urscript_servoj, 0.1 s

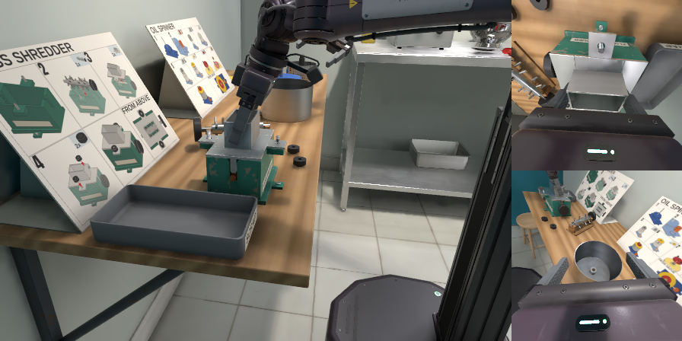R joints -20 32 21 82 -72 15 154, 398 -308 185, 54 74 -41, 84 -42 35, 110. L joints -10 18 -8 99 -23 -65 42, 457 232 118, 34 3 -94, -9 100 0, 86. Torso joints 946. Base. Camera 247 871 351, 25 -87 -43, -96 -28 1
servoj([-0.3410, 0.5583, 0.3700, 1.4287, -1.2503, 0.2688, 2.6905]) # right
rq_move(0) # right
servoj([-0.1680, 0.3127, -0.1469, 1.7342, -0.3988, -1.1406, 0.7329]) # left
rq_move(56) # left
set_torso([0.946])
set_base([0.000, 0.000, 0.0000])

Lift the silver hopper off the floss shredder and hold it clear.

servoj([-0.1693, 0.3106, -0.1431, 1.7395, -0.4029, -1.1458, 0.7332]) # left
rq_move(84) # left
set_base([0.000, 0.000, -0.0003])
